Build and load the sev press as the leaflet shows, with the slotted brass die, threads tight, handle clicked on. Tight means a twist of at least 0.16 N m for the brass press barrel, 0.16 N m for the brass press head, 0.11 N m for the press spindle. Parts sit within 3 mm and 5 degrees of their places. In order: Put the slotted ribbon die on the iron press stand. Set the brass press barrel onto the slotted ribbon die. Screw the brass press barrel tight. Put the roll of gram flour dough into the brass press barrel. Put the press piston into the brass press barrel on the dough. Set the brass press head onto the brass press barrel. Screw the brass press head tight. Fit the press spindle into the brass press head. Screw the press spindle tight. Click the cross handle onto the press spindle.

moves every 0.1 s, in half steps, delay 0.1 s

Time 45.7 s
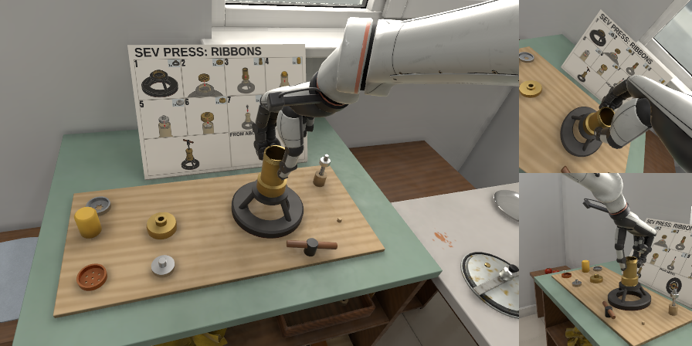C541 R520602375499600499463500593041t521533676i534596678m509596678r486560580l469559572e560503252

R501498498501542498500
R499498498501540496500
R499498498499540496500
R500498500499546498500
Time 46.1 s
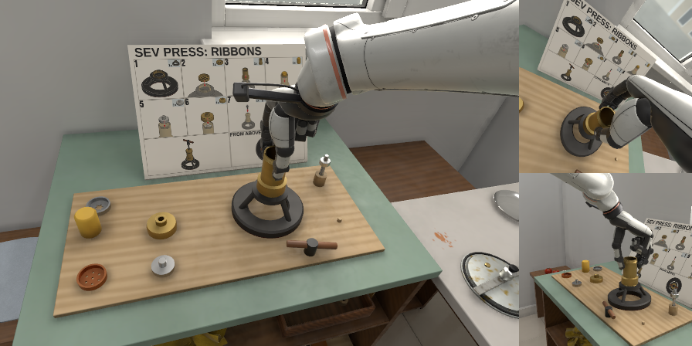C541 R520602375499600500493500600041t520533676i534596678m509596678r486560580l469559572e557502250

R502498499501556498500
R502498499501562496500
R500498500499570496500
R500498500499578496500
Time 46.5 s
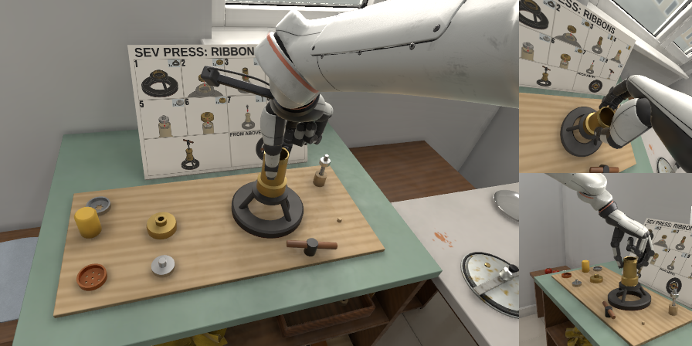C541 R520602375499600500533500595041t520533676i534596678m509596678r486560580l469559572e552504251

R500498500499582496500t504518496i498491498r500501499
R500498500499578496500
R500498500499574496500
R500498500497566497500
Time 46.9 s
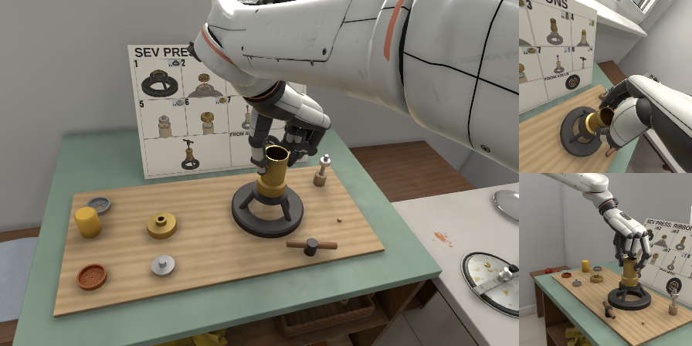C541 R520602375499600501580500561041t521533676i533596678m509596678r486561579l469559572e542514260

R498498501498552499500
R498498501499542498500
R500498500499540498500
R500498500498538501500
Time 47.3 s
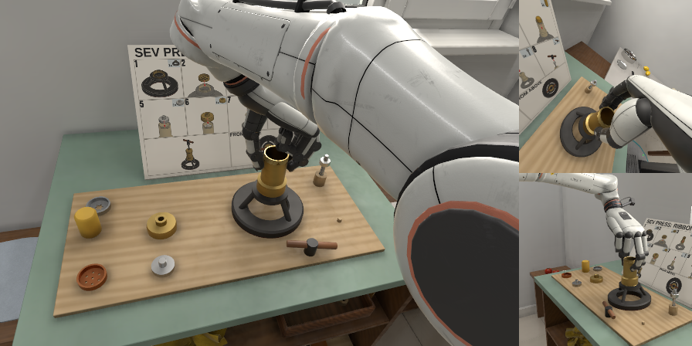C541 R520602375500600501597500523041t520534676i533596678m508596678r486561579l469559572e536530270

R500498500498526501500
hold
R499498498
hold
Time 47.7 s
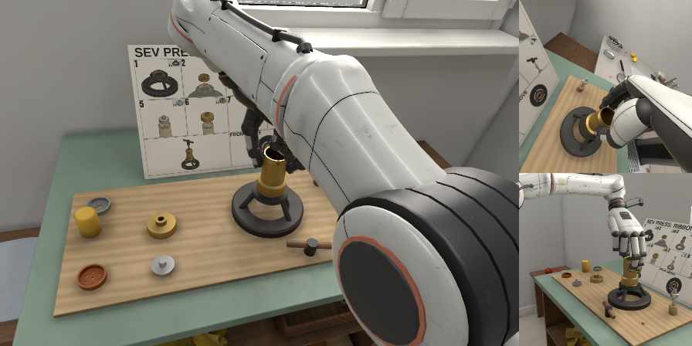C541 R520602375501600500600499504041t520534676i533596678m508597678r486561579l469559572e534543276

Rt503515497i499492498m500492497
Rt501506499i500497499m500496499
Rt500499500i500501500m500501500
Rt500499500m500501500
Rt500498500i500501500m500502500
Rt500498500i500502500m500502500
Rt500495500i500505500m500504500r500500501l500500501
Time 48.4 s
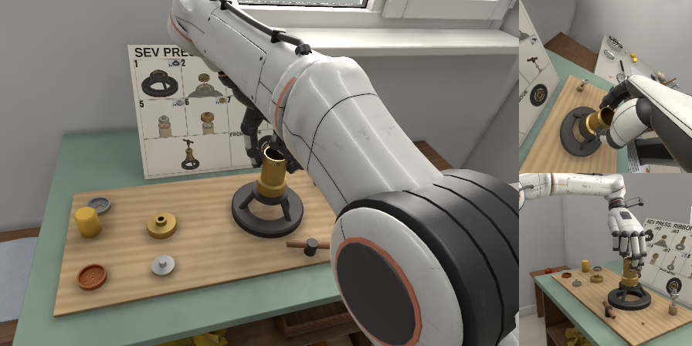C541 R520602375500600500600500504045t520532676i534598678m508600678r486561579l469559572e533543277

Rt501495500i500508500m500508499r500496504l500499502
Ri500506500m500506499r500497509l501497507
Rr500498506l502496507
Rm501500500r500499504l501498508
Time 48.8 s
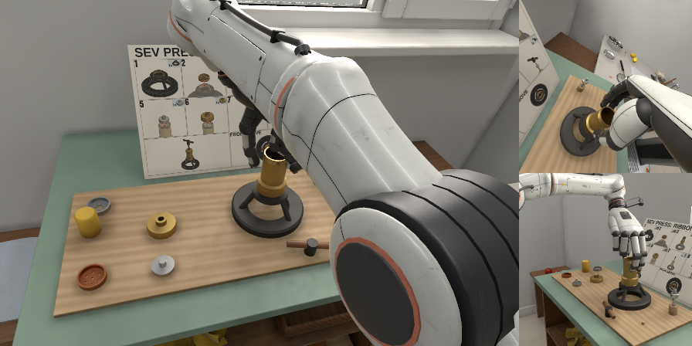C541 R520602375500600500600500504058t521527676i534606678m508607678r486557585l469557577e533543277

R501498498500486500500r500500503
R503498497500470500500l500501504
R501494498501462502500r500500503l501500503
R501496498501460502500r500500503
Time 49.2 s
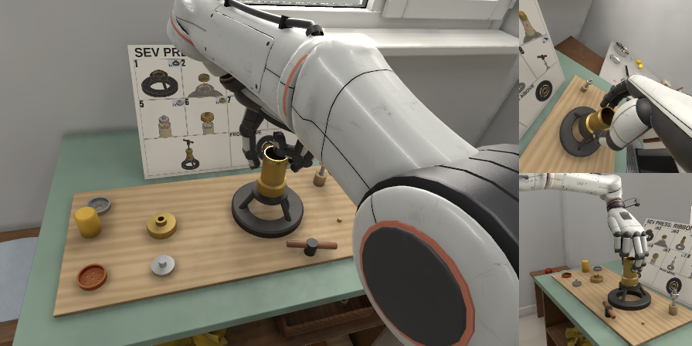C541 R520603375501600499598499518058t521527676i534606678m509607678r486557590l469556583e535536274

R501496498502458501500r500500503
R501496498502446501500r500500503
R501496498502432501500
R501496498501426502500
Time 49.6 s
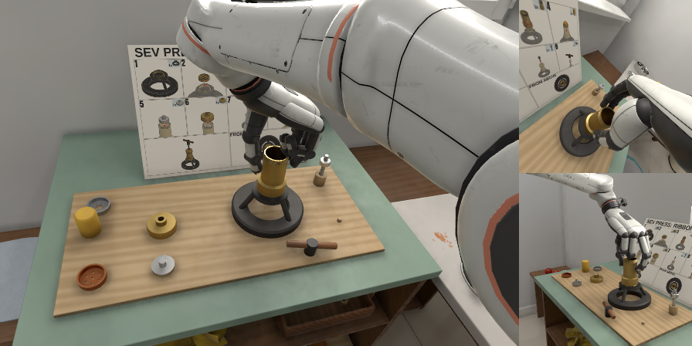C541 R520603375501600499585500553058t521527676i534606678m509606678r486557593l470555585e539521265

R501496498501420502500
R502496499503420503500
R503496497503426503500
R503494497501432504500
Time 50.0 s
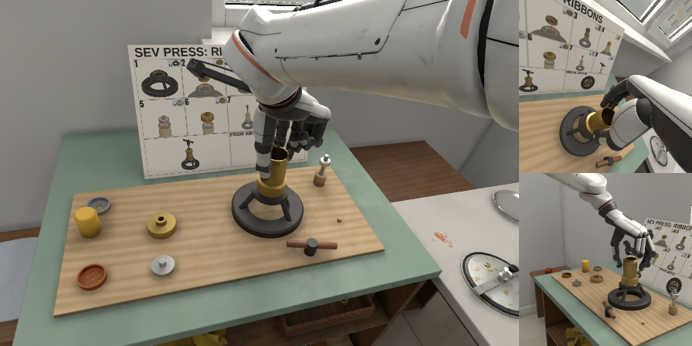C541 R520603375501600499540500592058t521527676i534606678m509606678r486557594l470555585e548507254

R501496498501438504500
R502496499501446504500
R504496499501456504500
R504496499501460504500
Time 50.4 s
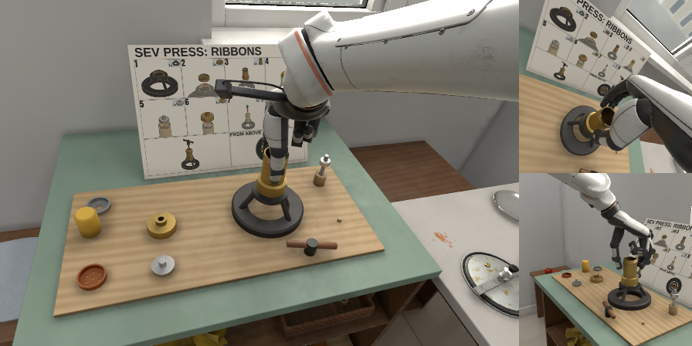C541 R520603375501600499497501600058t521527676i534606678m509606678r486557594l470555585e555503250

R502496499501460504500
R502496499501458504500
R502496499501458504500
R504498499499460502500
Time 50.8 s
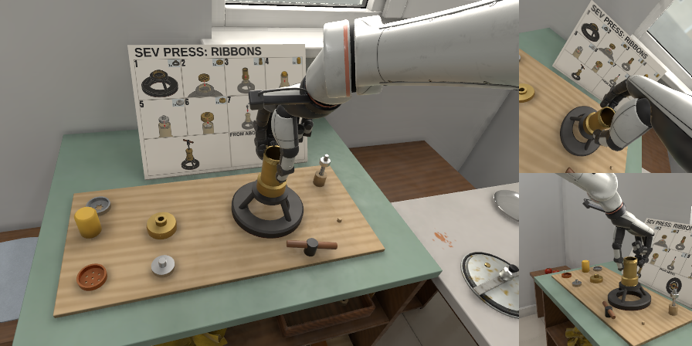C541 R520603375501600500470500596058t521527676i534606678m509606678r486557594l470555585e558503251

R502498499499460502500
R500498500499458504500
R502496499501452504500
R502496499499446504500
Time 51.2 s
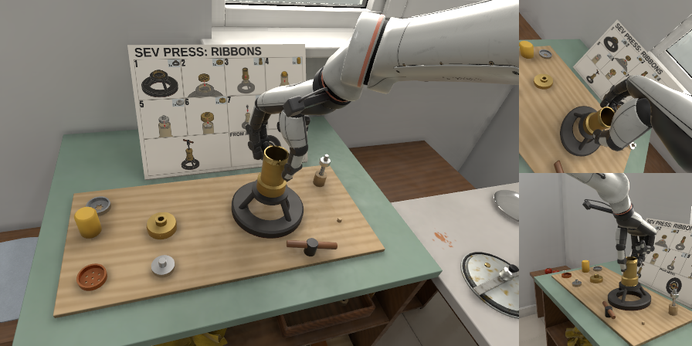C541 R520603375501600500439501579058t521527676i534606678m509606678r486557594l470555585e561505255

R502496499499442502500
R502498499499436502500
R502498499499426502500
R502500499499426502500
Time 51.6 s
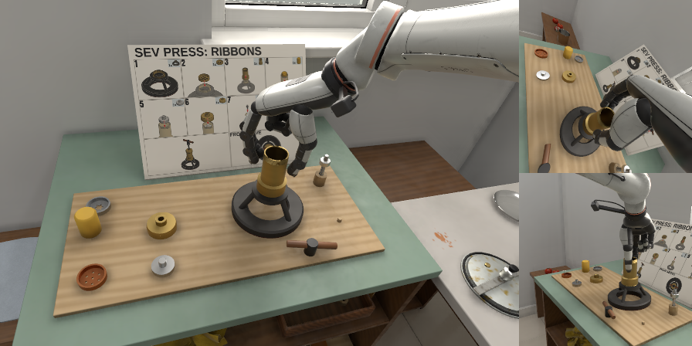C541 R520602375501600501410501543058t521527676i534606678m509606678r486557594l470555585e563512264

R501500498497436503500
R501498498497446503500
R501498498496450501500
R501500498496460501500
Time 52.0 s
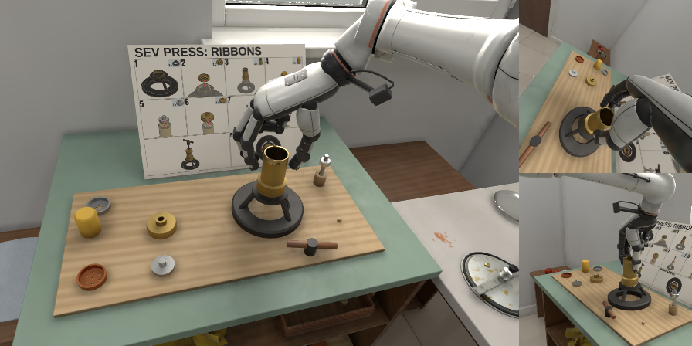C541 R520602375500600501400500497058t521527676i534606678m509606678r486557594l470555585e564527276

R499500498498480501500
R501498498498494501500
R501498496
hold
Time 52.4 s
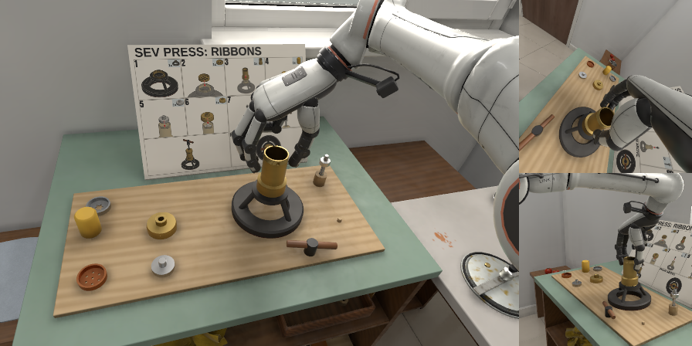C541 R520602375499600501401500483058t521527676i534606678m509606678r486557594l470555585e563537282

hold
Rt500501500i500498500m500498500
Rt500504500i500495500m500495500
Ri500495500
Rt500504500i500495500m500495500
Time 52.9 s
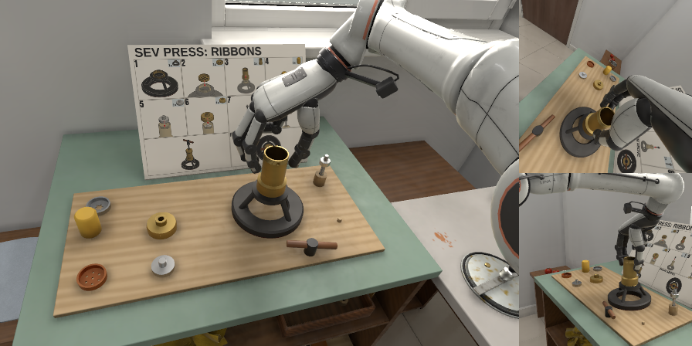C541 R520603375500600500401500483055t521528676i534604678m509604678r486557594l470555585e563538283

Rt500503500i500495500m500496500
Rt500503500i500495500m500496500
Rt500499500i500495500m500496500
Rt500498500i500499500m500496500
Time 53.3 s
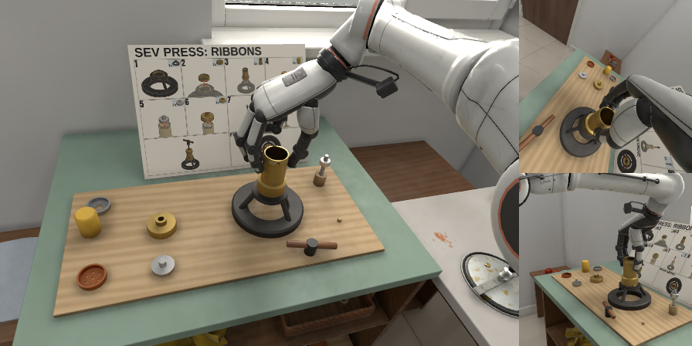C541 R520603375500600500401500483045t521531676i534598678m509599678r486557594l470555585e563538283

Rm500495500
Rt500503500i500497500m500499500
Rt501511499i499494499m499497499r499501497l500501497
Rt501518497i499491498m499494497r500500496l501500496
R501498498500502500500t501519496i499490497m499492497r500500496l501500496
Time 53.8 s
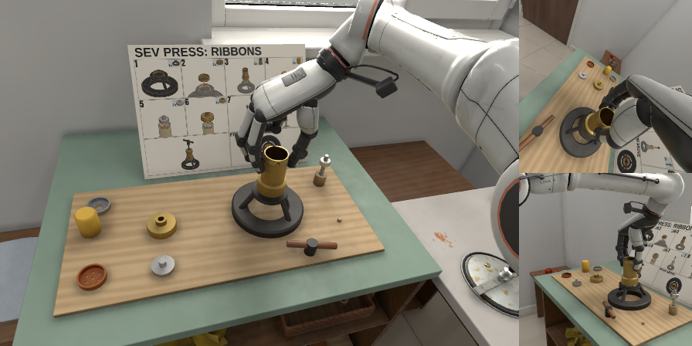C541 R520602375499600500401499483043t521531676i534596678m509596678r486557593l470556584e563538283

R499498498499520498500t501519496i499488497m500490497r500500496l501501496
R500498500499538498500r500500496l501501496
R501498498502548499500r500500496
R501496498502554501500t502519496r500501496l500501497
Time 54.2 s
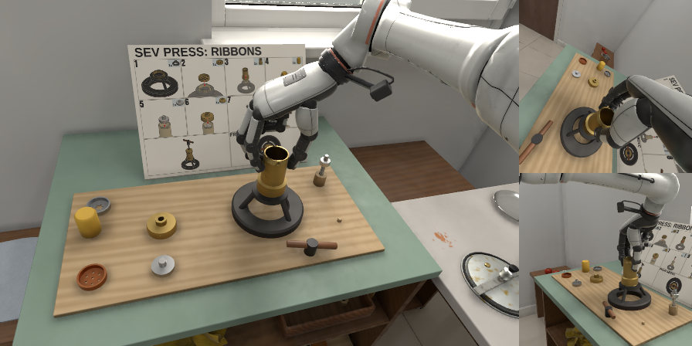C541 R520603375500600499400500502040t521533676i534594678m509595677r486557587l470557578e563531279

R501498498502566499500r499501496l500500497
R501498498502574499500i498490498r499501496l500501497
R501498498504574499500r499501497l500501497
R501498498504566499500
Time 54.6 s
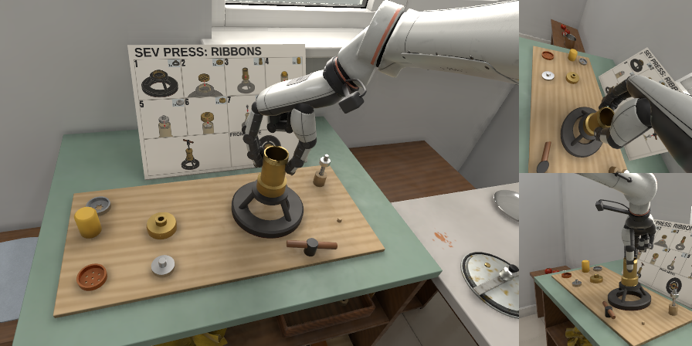C541 R520603375499600498413500550041t521533676i534594678m509595678r486558582l470558575e564514267

R501498498503562497500r500502498l500501498
R501498498503556497500
R501498496503548497500
R501498496501544498500r499502499
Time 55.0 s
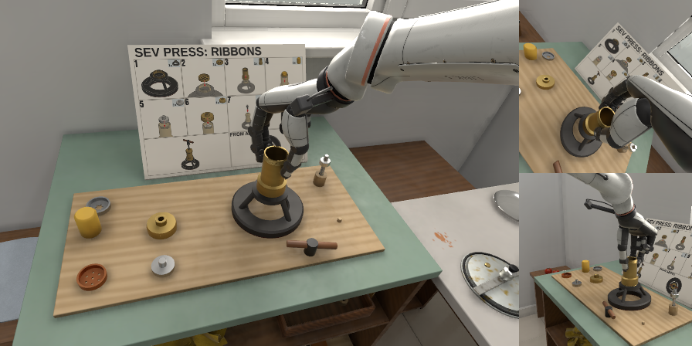C541 R520603375499600500443500582041t521533676i534595678m509595678r486559580l469559572e562505256

R501498498501542498500
R501498498501540496500
R499498498499540496500
R499498498499542498500
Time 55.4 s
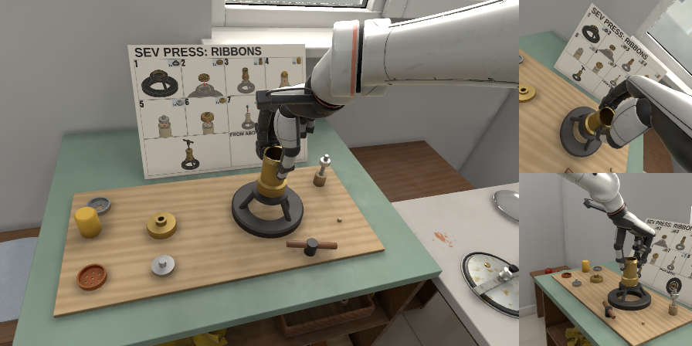C541 R520602375499600500472500596041t521533676i534595678m509595678r485561579l469559572e559503251

R499498496501542498500
R499498496501540496500
R499498498499544496500
R499498498499554496500
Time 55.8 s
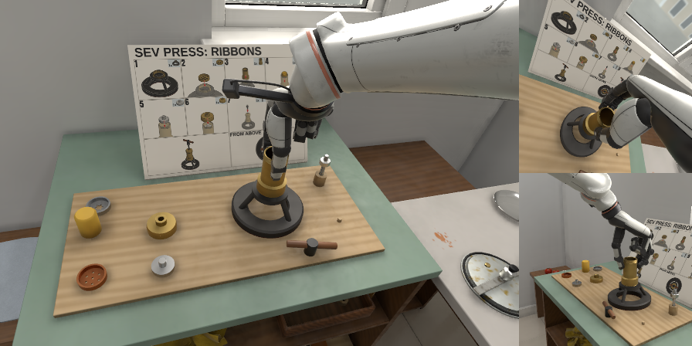C541 R520602375499600500503500600041t521533676i534595678m509595678r485561579l469559572e556502250

R499498498501562496500
R499498498501568496500
R499498498499576498500
R499498498499580498500
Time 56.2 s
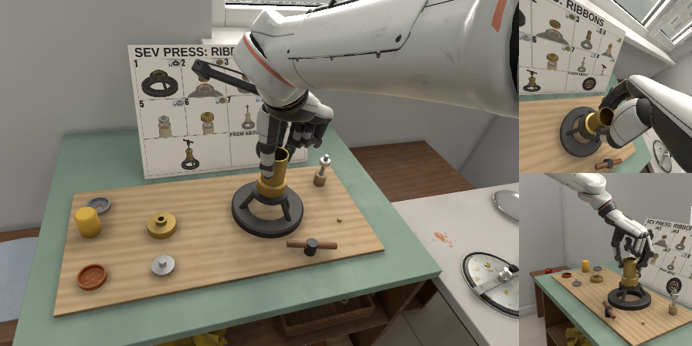C541 R520603375499600501549500587041t521533676i534595678m509595678r485561579l469559572e550506252

R498498499499580496500
R498498499497576497500
R498498501498566499500
R498498501498554499500
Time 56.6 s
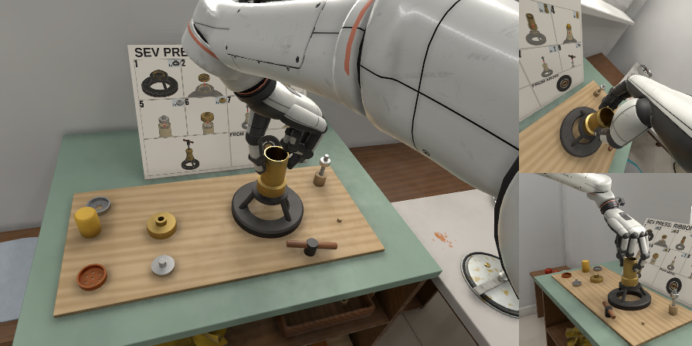C541 R521603375499600501589500545041t520533676i534594678m509595678r485561579l469559572e541518263

R498498499498544499500t505519496i498489497m500491497
R498498499499542498500
R498498501500540500500
R498498499498528501500
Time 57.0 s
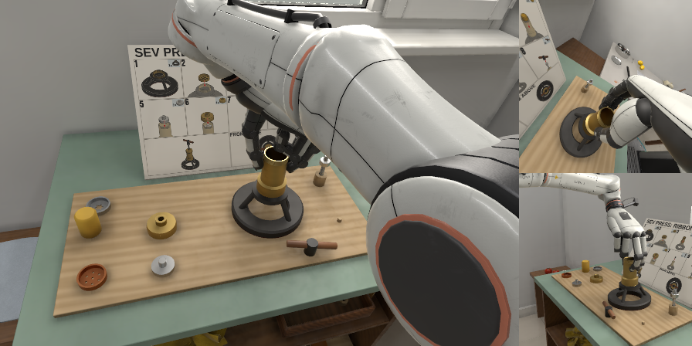C541 R521603375501600501599499513041t520533676i534595678m509596678r485561579l469559572e535533272

R498498499498512501500
hold
hold
Rt503513498i499492498m500493498
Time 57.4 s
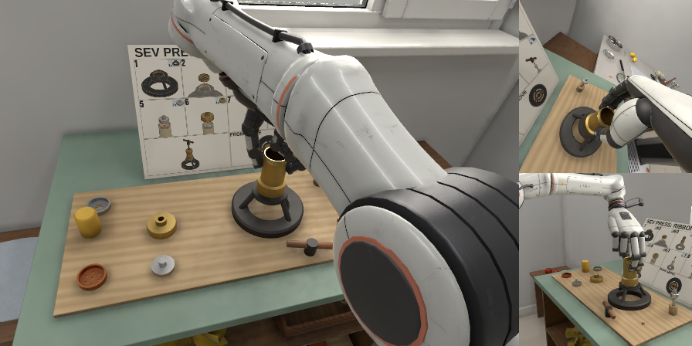C541 R521603375500600500600500503041t520533676i534595678m509596678r485561579l469559572e534543276

Rt501504499i500498499m500498499
Rt500499500i500501500m500501500
Rt500498500i500501500m500501500
Rt500498500i500501500m500501500
Rt500497500i500502500m500502500
Rt500494500i499508500m500507500r500499502l500499502
